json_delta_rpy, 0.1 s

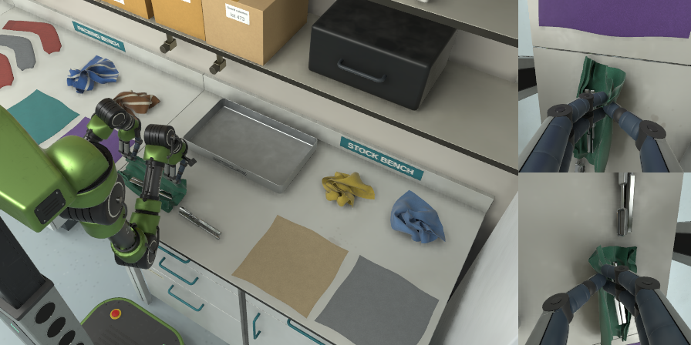R 476 -73 93, -17 0 -99, -99 0 17, 0, tips 0 -7 146, 12 4 147, -12 4 148. L 475 127 92, -17 0 -99, 99 2 -17, 0, tips 0 7 146, 12 -5 147, -12 -4 148. Base. Camera -282 -909 1437, 53 35 -77, 54 -84 -1

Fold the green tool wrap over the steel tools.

{"right": {"position": {"x": 0.5, "y": -0.1, "z": -0.2}}, "left": {"position": {"x": 0.8, "y": 0.2, "z": -0.1}}}
